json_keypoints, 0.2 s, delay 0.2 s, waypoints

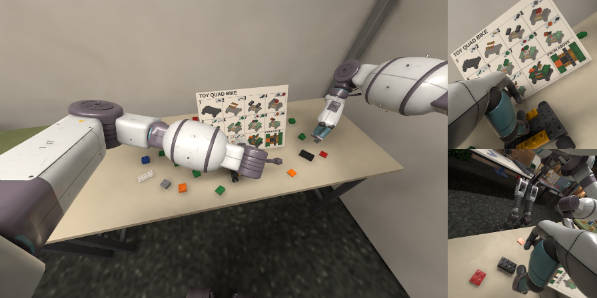R 722 -356 128, 0 -1 -100, -85 53 -1, 26, tips 24 26 133, 25 90 135, 9 55 93. L 626 -23 41, 16 4 -99, -94 -29 -17, 8, tips 24 -39 131, 26 -80 135, 9 -55 93. Base. Head 6 51. Camera 216 8 605, 63 7 -77, 11 -99 0
{"right": {"points": [721.5, -355.0, 247.9, 741.4, -368.3, 128.1, 702.7, -343.8, 127.7], "thumb": [24.1, 26.2, 133.3], "index": [24.9, 90.4, 134.9], "middle": [8.6, 54.5, 92.6]}, "left": {"points": [606.4, -27.3, 159.6, 612.9, -26.9, 38.9, 638.8, -18.9, 43.5], "thumb": [24.0, -39.5, 130.6], "index": [26.1, -80.2, 135.5], "middle": [8.7, -54.6, 92.5]}, "base": [0.0, 0.0, 0.000], "head": [0.109, 0.885]}

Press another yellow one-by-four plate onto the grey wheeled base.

{"right": {"points": [722.7, -355.1, 247.2, 742.1, -367.7, 127.2, 703.9, -343.4, 127.1], "thumb": [23.8, 25.8, 133.1], "index": [24.9, 90.5, 134.9], "middle": [8.0, 54.5, 92.8]}, "left": {"points": [607.2, -25.9, 161.4, 608.4, -26.7, 39.6, 646.9, -14.7, 46.8], "thumb": [25.1, -26.5, 139.8], "index": [26.7, -80.4, 135.5], "middle": [8.7, -54.5, 91.9]}, "head": [0.102, 0.886]}
